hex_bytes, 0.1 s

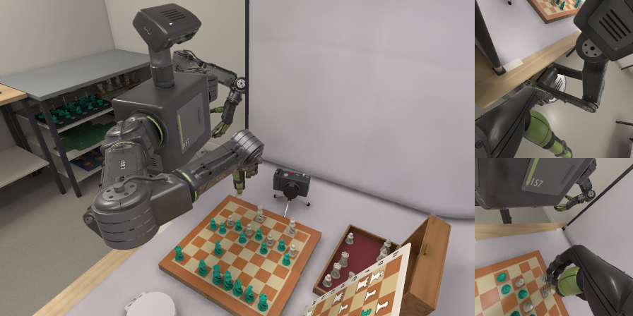R -1 542 679, 2 100 0, -3 0 100, 2, tips 15 38 125, 24 56 126, 6 54 126, -10 42 58, -22 41 53. L -134 598 1207, -87 48 10, -24 -60 76, 96, tips 15 12 123, 21 -106 124, 4 -106 125, -13 -107 122, -28 -104 102. Base. Camera 1453, -1 55 84, 100 1 0

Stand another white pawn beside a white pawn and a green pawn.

8C583588D8027FD721FFF800800800800800800800800800800800800800800800800800800800800800000800800800800800800800800800800800800800800800800800800
